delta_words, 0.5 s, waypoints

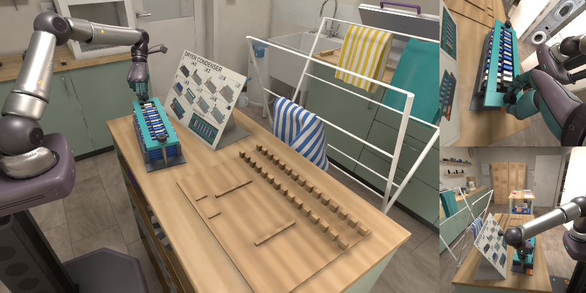R -320 510 1064, 0 100 0, -2 0 -100, 26, tips 13 25 124, 24 66 125, 5 66 125, -10 43 56, -22 42 51. Base. Camera 639, 0 59 81, 100 0 0

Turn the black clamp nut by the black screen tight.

R up 1 near 1 ccw 30 open 15t502493500i500508500m501508500r500498505l500498505 B500500500
